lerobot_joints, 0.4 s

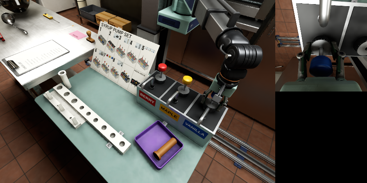R joints 51 90 129 132 0 -90 -146, 501 -563 159, 0 0 -100, -100 -9 0, 51. Torso joints 705. Base. Camera 497 -1040 634, -42 52 -75, 76 65 2
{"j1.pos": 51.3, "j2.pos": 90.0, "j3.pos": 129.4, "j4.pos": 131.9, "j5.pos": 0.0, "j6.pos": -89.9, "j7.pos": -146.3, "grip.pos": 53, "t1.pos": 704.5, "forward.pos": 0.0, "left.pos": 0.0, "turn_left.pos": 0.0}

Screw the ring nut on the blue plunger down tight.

{"j1.pos": 51.3, "j2.pos": 89.9, "j3.pos": 129.5, "j4.pos": 131.9, "j5.pos": -0.1, "j6.pos": -89.9, "j7.pos": -83.8, "grip.pos": 42, "t1.pos": 704.5, "forward.pos": 0.0, "left.pos": 0.0, "turn_left.pos": 0.0}
